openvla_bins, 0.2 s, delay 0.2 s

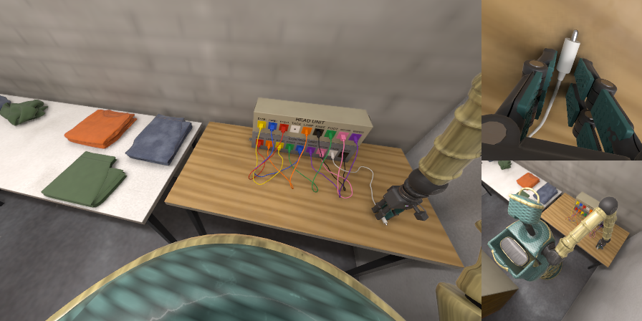R 584 215 717, 0 66 75, -100 -1 2, 23. Base. Camera 702, 0 -65 -76

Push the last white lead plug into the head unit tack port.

128 128 128 128 128 128 1 128 128 128
